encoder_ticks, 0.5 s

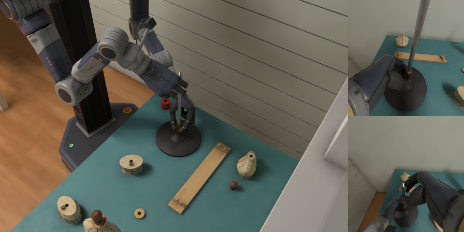R joints -9 34 -10 105 20 -90 40, 512 20 270, -1 59 -81, 100 1 0, 12, tips 14 33 125, 24 60 125, 6 60 125, -10 41 63, -22 40 57. L joints -2 1 -22 96 -13 -46 73, 510 25 61, 32 -58 -75, -87 -49 1, 10, tips 16 -35 124, 24 -58 125, 6 -61 125, -9 -40 58, -21 -40 53. Torso joints 549. Base. Camera 1035 -482 989, -47 44 -77, 67 74 1
1949,2440,1934,3244,2278,1021,2507,12,14,33,125,24,60,125,6,60,125,-10,41,63,-22,40,57,2026,2062,1798,3146,1901,1523,2876,10,16,-35,124,24,-58,125,6,-61,125,-9,-40,58,-21,-40,53,549,0,0,2048

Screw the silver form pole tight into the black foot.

2011,2541,1966,3052,2562,963,2190,12,14,33,125,24,60,125,7,61,125,-10,41,66,-21,39,59,2154,2196,1868,3003,2544,1374,2089,0,16,-52,118,22,-52,123,6,-53,122,-10,-40,57,-21,-42,51,549,0,0,2048
